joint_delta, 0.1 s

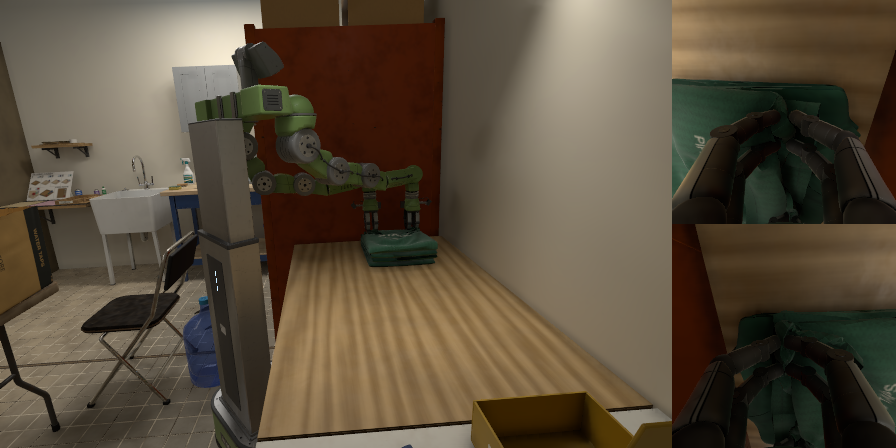R joints -1 55 12 24 149 106 -85, 706 -180 87, 4 5 -100, -61 -79 -7, 0, tips 18 -10 144, 18 6 144, -18 8 144, -18 -8 144. L joints -26 23 48 27 53 -124 -57, 547 -74 88, -10 -14 -99, 61 78 -17, 9, tips 19 13 146, 18 -12 146, -18 -11 145, -18 10 145. Torso joints 716. Base. Camera -583 -1180 533, 62 75 -25, 76 -65 -5

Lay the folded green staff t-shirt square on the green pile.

R501501497499502497501499t500519490i500473484m500471483r500528484 L502502499499500499498514t500505501i500491502m500490502r500509502 B500500500
